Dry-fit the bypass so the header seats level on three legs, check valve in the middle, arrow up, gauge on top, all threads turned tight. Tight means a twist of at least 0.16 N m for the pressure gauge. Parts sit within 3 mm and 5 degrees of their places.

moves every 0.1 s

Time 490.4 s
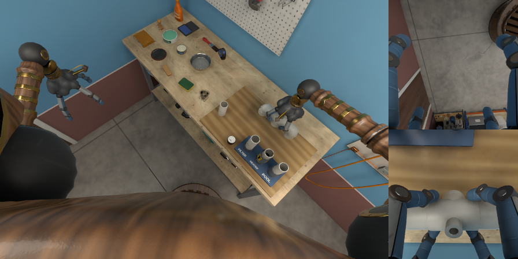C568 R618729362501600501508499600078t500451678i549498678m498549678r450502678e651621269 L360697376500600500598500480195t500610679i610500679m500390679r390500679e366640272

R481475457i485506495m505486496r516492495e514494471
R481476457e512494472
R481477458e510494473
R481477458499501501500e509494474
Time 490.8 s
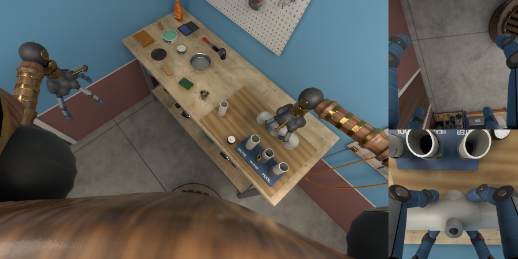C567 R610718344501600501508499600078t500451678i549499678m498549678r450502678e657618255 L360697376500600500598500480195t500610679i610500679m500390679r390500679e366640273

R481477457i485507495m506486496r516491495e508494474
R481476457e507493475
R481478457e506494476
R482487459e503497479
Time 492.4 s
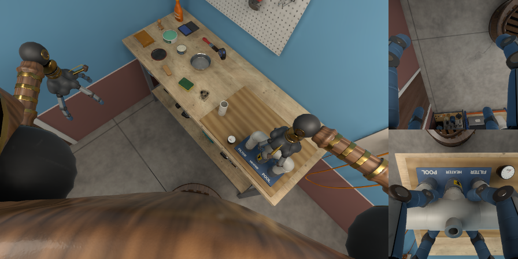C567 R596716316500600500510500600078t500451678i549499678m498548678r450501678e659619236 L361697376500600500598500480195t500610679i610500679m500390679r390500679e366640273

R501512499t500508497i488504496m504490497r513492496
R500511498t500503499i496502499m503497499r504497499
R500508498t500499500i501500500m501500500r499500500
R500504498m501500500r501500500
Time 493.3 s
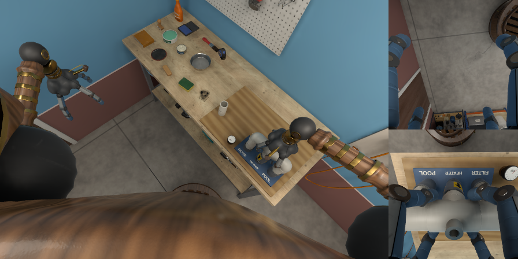C567 R597721316500600500510500600084t500448679i551499678m497551678r448501679e658621236 L361697376500600500598500480195t500610679i610500679m500390679r390500679e366640273

R500498498t500489500i511502500m503511500r489498500
R501492499500499500500t500494500i507501500r492499500
R501486499500498500500t500504500i497501500m501497500r504500500
R500475499500495500500t500511500i489500500m500489500r512500500
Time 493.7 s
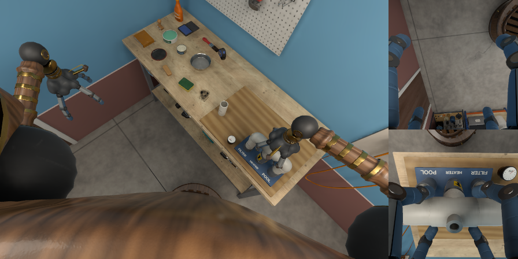C567 R597717316500600500507500600095t500443679i557500678m500558678r442500679e659620236 L361697376500600500598500480195t500610679i610500679m500390679r390500679e366640273

R497465501500493500500t500511500i489500500r512500500
R488463509500491500500t500503500i498500500m500498500r502500500
R476468516500490500500t500504499i495500499m500495499r506500499e502491537
R467483523500489500500t500502500i499500500m500499500r502500500
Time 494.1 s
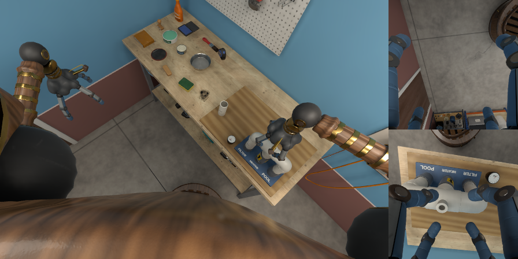C567 R589702321500600501493499600079t500451678i549500678m500550678r451500678e661614245 L360697377500600500598500480195t500610679i610500679m500390679r390500679e366640274

R461499528500489500500t500504500i496500500m500497500r505500500
R459508529500490500500i497500501m500497501
R459511529500490500500t500499500i500500501m500500501r501500500
R460513527500490500500t500505499i493500498m500493498r508500498
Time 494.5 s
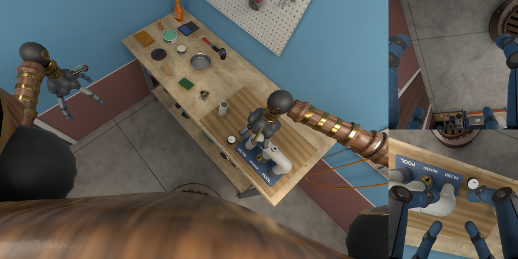C567 R571706334500600499477501597075t500453678i547500679m500548679r454500679e653620267 L361697376500600500598500480195t500610679i610500679m500390679r390500679e366640273

R462515526501490500500t500501500i499500500m500498500r501500500e474511545
R468524522501490501500t500503500i494500499m500495499r505500499
R475534518501489501500t500498501i502500501m500502501r497500501
R486543511501489500500r497500501
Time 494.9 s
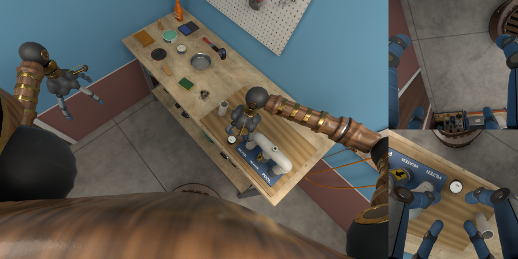C567 R558718344501600499462501592070t500455679i544500678m500544678r457500678e642625283 L361697376500600500598500480195t500610679i610500679m500390679r390500679e366640272

R495549504501490501500m500502501
R500551500502490501500e487512503
R501550498502490501500e487510504
R503546498501490500500
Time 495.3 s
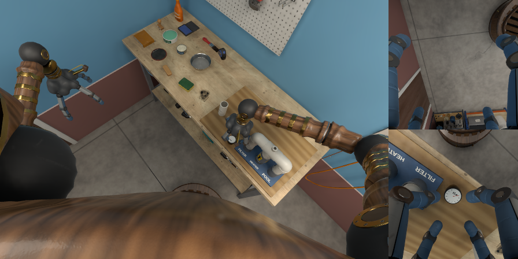C567 R557741345500600500448501585072t500454679i545500679m500546679r455500679e635631286 L361697376500600500598500480195t500610679i610500679m500390679r390500679e366640272

R502540498501492500500
R501528498501494500500
R502516499
R502507499
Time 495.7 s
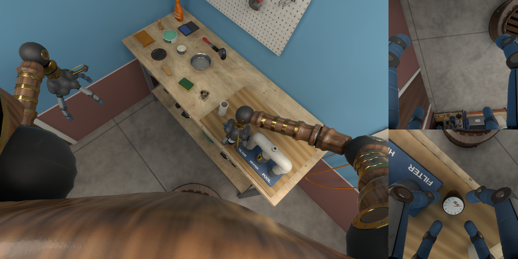C567 R557752344501600500442500581072t500454679i545500679m500546679r455500679e631634287 L361697376500600500598500480195t500610679i610500679m500390679r390500679e366640272

hold
R501499498500499501500
hold
R500499499500500500500
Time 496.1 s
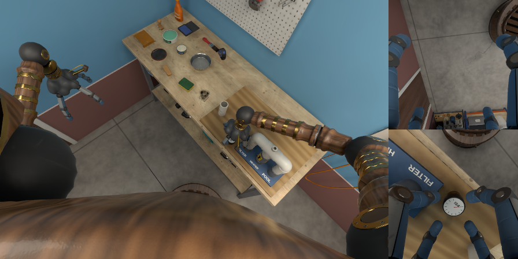C567 R557752344500600500441500581072t500454679i545500679m500546679r455500679e631634287 L361697376500600500598500480195t500610679i610500679m500390679r390500679e366640272

hold
R500500499t500503500i498500500m500497500r503500500
R501503499t500505500i495500500m500495500r505500500
R501506499t500505500m500495500r505500500
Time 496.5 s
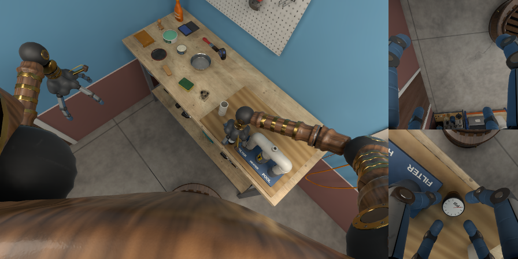C567 R557753344500600500441500581067t500457679i544500679m500544679r457500679e630635287 L361697376500600500598500480195t500610679i610500679m500390679r390500679e366640272

R501511498t500505500i495500500m500495500r505500500
R501515498t500505500i495500500m500495500r505500500
R501512499t500505500i495500500m500495500r505500500
R501508499t500505500i495500500m500495500r505500500
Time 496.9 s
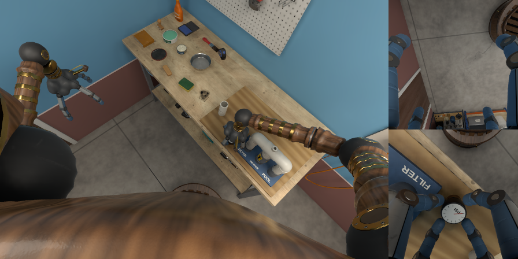C567 R557759344500600500441500581053t500464679i537500679m500537679r464500679e628637287 L361697376500600500598500480195t500610679i610500679m500390679r390500679e366640272

Rt500505500i495500500m500495500r505500500
Rt500505500i495500500m500495500r505500500
Rt500505500i495500500m500495500r505500500
Rt500500499i498500500m500499500r501500500
